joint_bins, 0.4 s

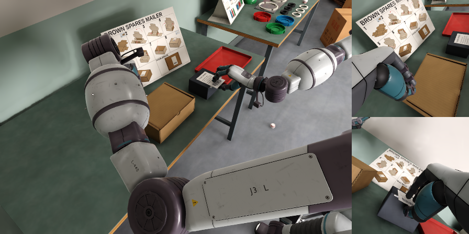R joints 30 56 -67 120 -53 -64 104, 573 -213 863, 72 -2 -69, 69 -1 72, 19, tips 22 38 153, 30 78 154, 6 78 154. L joints 59 32 -40 86 70 -79 -5, 738 130 969, -28 -11 -95, -72 68 14, 0, tips 21 -49 153, 30 -64 154, 6 -63 154. Torso joints 543. Base. Camera 228 577 1540, 41 -54 -74, -80 -60 0

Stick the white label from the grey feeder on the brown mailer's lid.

128 128 128 128 128 128 128 15 128 132 128 128 124 128 128 123 128 128 128 128 128 128 128 128 0 128 128 128 128 128 128 128 128 128 128 128 128 128
